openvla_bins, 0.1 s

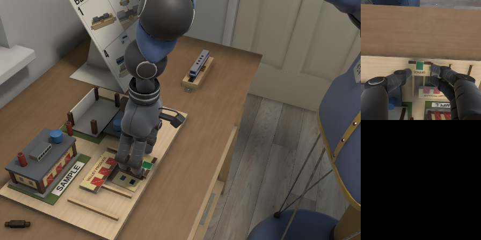R -89 83 815, -10 73 68, -38 60 -70, 43, tips 0 -33 177, 15 32 178, -15 32 178. Camera 667, 6 -74 -67

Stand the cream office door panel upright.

128 128 128 128 128 128 72 128 128 128 128 128 128 128 128 128
